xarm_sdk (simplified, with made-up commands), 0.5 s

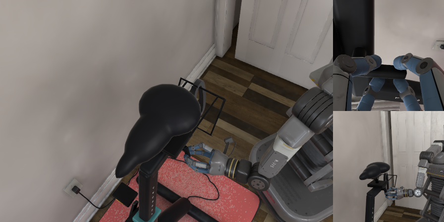R 575 -101 813, 66 -75 -10, 44 49 -75, 25, tips 0 -21 123, 17 0 123, 0 18 124, -16 0 124. Camera 732 273 1750, -15 -51 -85, -89 44 -10
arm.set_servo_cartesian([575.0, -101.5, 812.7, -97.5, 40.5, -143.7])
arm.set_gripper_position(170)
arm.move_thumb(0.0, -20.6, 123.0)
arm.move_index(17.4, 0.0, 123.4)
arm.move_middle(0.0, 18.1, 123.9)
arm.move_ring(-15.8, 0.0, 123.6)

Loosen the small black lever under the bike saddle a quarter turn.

arm.set_servo_cartesian([562.6, -108.4, 815.4, -100.1, 20.9, -144.9])
arm.set_gripper_position(44)
arm.move_thumb(0.0, 4.8, 108.0)
arm.move_index(-15.1, 0.0, 100.1)
arm.move_middle(0.0, -18.0, 96.5)
arm.move_ring(19.8, 0.0, 96.2)
